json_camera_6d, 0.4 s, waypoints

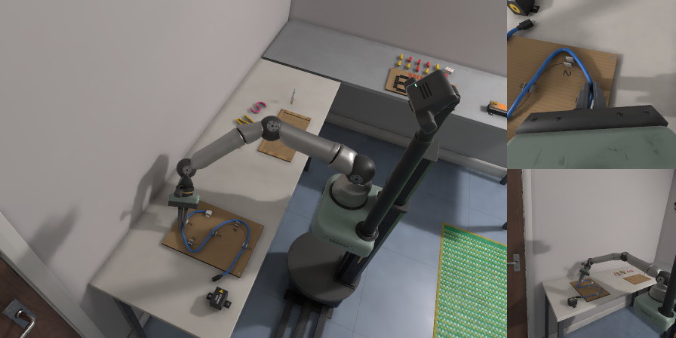R -280 216 1420, -11 98 17, -99 -11 0, 7. Base. Camera 1276, 7 -64 -76
{"arm": {"position": [-0.280, 0.216, 1.420], "rotation": [-0.019, 0.166, -0.986, -0.994, -0.110, 0.000], "gripper": 0.007}, "base": [0.000, 0.000, 0.000]}

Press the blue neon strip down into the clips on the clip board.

{"arm": {"position": [-0.281, 0.220, 1.425], "rotation": [-0.019, 0.140, -0.990, -0.994, -0.111, 0.004], "gripper": 0.021}, "base": [0.000, 0.000, 0.000]}
